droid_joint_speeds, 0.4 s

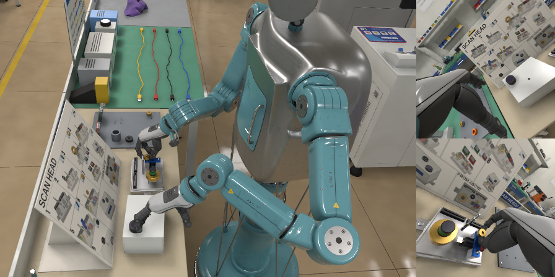R joints 18 2 -44 103 -23 -98 63, 422 -70 862, -2 -1 -100, 91 -42 -2, 0, tips 17 44 122, 23 75 125, 5 38 120. L joints 9 59 -10 131 40 -76 37, 413 316 987, 1 0 -100, -100 6 -1, 96, tips 15 12 123, 21 -106 124, 4 -107 125. Torso joints 373. Base. Camera 478 917 1775, -19 -74 -64, -98 17 9

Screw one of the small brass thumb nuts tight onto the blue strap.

[-0.01, 0.00, 0.00, 0.01, 0.00, 0.00, 0.00, 0.84, -0.001, -0.032, 0.002, 0.000, 0.020, 0.000, 0.002, 0.029, 0.003, -0.01, 0.00, 0.00, 0.01, 0.00, 0.00, 0.01, 0.00, 0.000, 0.000, 0.000, 0.000, 0.000, 0.000, 0.000, 0.000, 0.000, 0.000, 0.000, 0.000, 0.000]
